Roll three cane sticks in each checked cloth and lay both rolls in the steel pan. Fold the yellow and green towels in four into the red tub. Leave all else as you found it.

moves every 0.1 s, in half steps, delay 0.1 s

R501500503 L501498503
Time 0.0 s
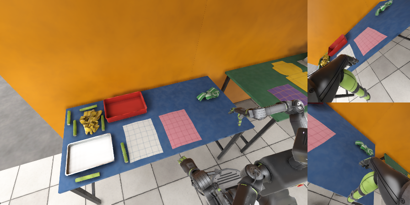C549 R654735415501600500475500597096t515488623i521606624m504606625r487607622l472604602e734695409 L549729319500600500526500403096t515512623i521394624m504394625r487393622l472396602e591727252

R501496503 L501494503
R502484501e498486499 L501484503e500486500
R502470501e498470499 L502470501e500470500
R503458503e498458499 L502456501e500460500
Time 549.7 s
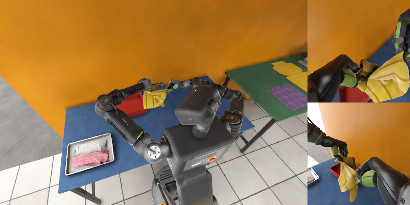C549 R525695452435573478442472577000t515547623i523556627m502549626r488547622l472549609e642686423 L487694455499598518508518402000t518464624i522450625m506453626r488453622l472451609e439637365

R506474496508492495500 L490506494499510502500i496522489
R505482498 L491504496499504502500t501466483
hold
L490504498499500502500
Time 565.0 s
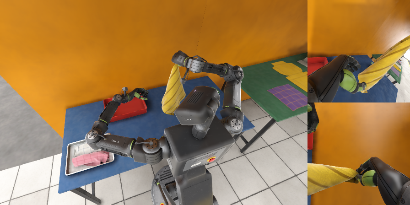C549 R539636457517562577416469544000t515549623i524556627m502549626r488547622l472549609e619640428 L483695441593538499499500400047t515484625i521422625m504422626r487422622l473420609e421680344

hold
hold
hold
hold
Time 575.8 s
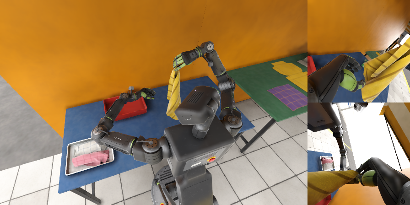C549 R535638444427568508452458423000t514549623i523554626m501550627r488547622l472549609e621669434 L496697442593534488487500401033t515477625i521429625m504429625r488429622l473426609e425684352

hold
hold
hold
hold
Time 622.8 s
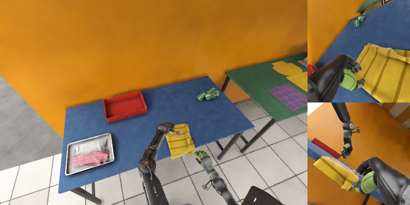C549 R576773356462555575476416549034t515523625i521571625m504571625r487571621l472574609e633763241 L530762401508600496462499408029t515475625i521431626m504431625r487431622l473429610e487699311

R503498497507504505500e481500493 L488482465517488494500m500498500
R503500497509504505500 L487480456521486491500
R505500498509502505500e469500490 L487480452522484487500
R505500498509502505500 L491484451522484487500
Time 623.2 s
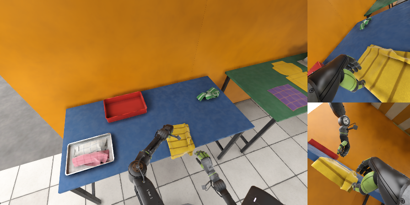C549 R577773356462550578480413546035t515522625i521572625m504572625r487572622l472574609e630763240 L527759395511599508470512405035t515478625i521428626m504428625r487427622l472426610e476696305

R505500498509504505500 L495486451521484489500
R503500497509504505500e478498496 L498486454521484489500
R503498499509504505500 L500488457524484488500
R504500500509504505500e487500501 L500490457524484488500e472554450
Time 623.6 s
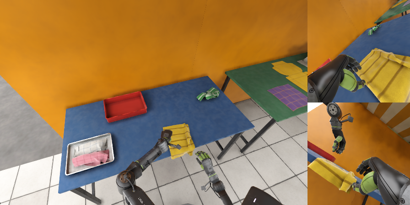C549 R578773356462543582484410540035t515522625i521572625m504572625r487572622l472574609e624763238 L526756386517595527483530406035t515478625i521428626m504428625r487427622l472426610e463703295

R503500499510502506500 L501494458523482490500
R503500499510500506500e502502507 L505496459523482490500
R503498499509498504500 L510498457526486495500
R503498499509496504500 L513500456526488499500
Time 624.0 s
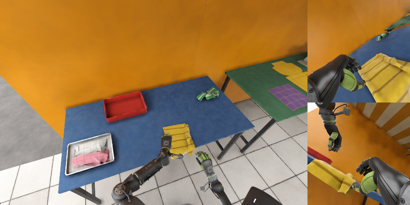C549 R578773356462535585489407534035t515522625i521572625m504572625r487572622l472574609e622763239 L526755377520587546498547412035t515478625i521428626m504428625r487427622l472426610e459715284

R502500501509496505500e513504516 L516504455528488500500
R502500501509496505500 L516508453530488501500
R502500501509496504500 L519510452529488503500e517550468
R502498501509496504500 L519510452529488503500
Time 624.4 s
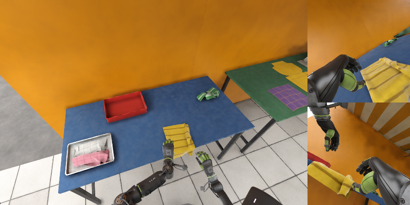C549 R578773357458528586491404527035t515522625i521572625m504572625r487572622l472574609e624764242 L528755368515575564506564423035t515478625i521428626m504428625r487427622l472426610e460728275

R502498501511496504500 L518510453527488502500
R502500501511496504500 L517514455527488502500
R501500503509496505500 L519514458529488503500
R501500503509496505500 L517516462529486503500
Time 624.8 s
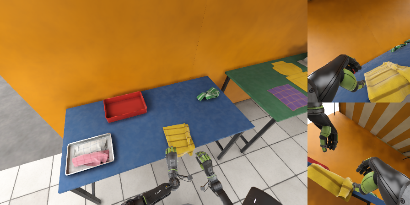C549 R578773357455520587493402519035t515522625i521572625m504572625r487572622l472574609e624764245 L532758358507561579511579439035t515478625i521428626m504428625r487427622l472426610e465738268

R500498500509496504500 L515516467529488503500e533536487
R500500500509496504500 L513518473528490505500e533528493
R499500502509496504500 L511518476528494506500
R501498503509496504500 L511520478528496506500
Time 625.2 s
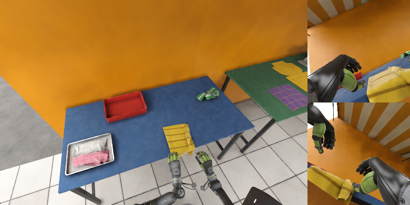C549 R578773357451513587496401512035t515522625i521572625m504572625r487572622l472574609e624765248 L534761351498542591513590459035t515478625i521428626m504428625r487427622l472426610e472746264

R502500501509494504500 L509524482529498509500
R502500501509494504500 L511528483529500509500
R499500502509496504500 L510530487529500509500
R499498502509496504500e489500517 L509530488528500511500
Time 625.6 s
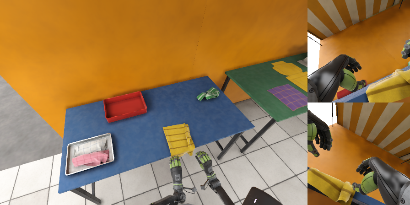C549 R578773358448504585499400504035t515522625i521572625m504572625r487572622l472574609e624765254 L536766347495519598507598482035t515478625i521428626m504428625r487427622l472426610e481752263

R499498502509496504500 L507526492524500509500
R500500500507498503500 L505524493521500506500
R500498500506498500500 L503518497516500504500
L503512499511500504500
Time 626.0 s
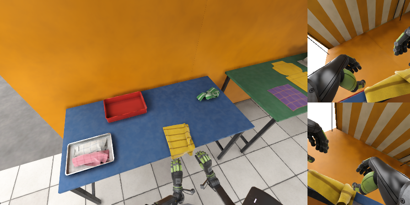C549 R578773358446498584501400499035t515522625i521572625m504572625r487572622l472574609e623765257 L538771345494502600501600498035t515478625i521428626m504428625r487427622l472426610e486754265

R500498500502498501500 L503506499
hold
hold
L498498499
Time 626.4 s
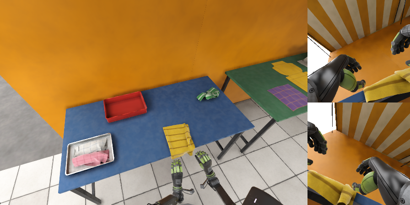C549 R578773358445497583501400497035t515522625i521572625m504572625r487572622l472574609e623765258 L538773345495496600499600504035t515478625i521428626m504428625r487427622l472426610e489755266

hold
hold
R503498499
L502500501
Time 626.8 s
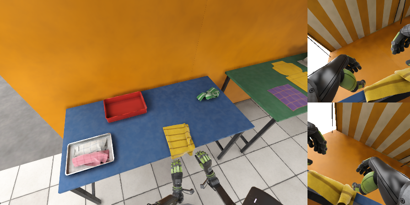C549 R578772358445497583501400497035t515522625i521572625m504572625r487572622l472574609e623765258 L538773345494497600499600503035t515478625i521428626m504428625r487427622l472426610e489755266

R502500501
L500498500
hold
hold
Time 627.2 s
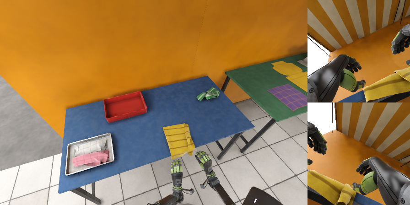C549 R578773358445497583501400497035t515522625i521572625m504572625r487572622l472574609e623765258 L538773346494497600499600503035t515478625i521428626m504428625r487427622l472426610e489755266

R501496498
hold
Re500508494 Le494504504
hold
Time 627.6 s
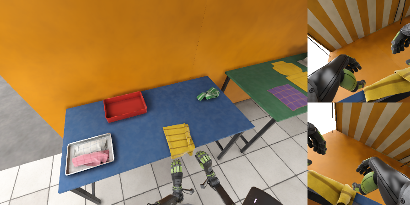C549 R578772358445497583501400497035t515522625i521572625m504572625r487572622l472574609e623765258 L538773346494497600499600503035t515478625i521428626m504428625r487427622l472426610e489755266

Re503514493 L501496498e491510501
Re504518491 Le489514500
Re504522489 Le487516499
Re504522489 Le487516501
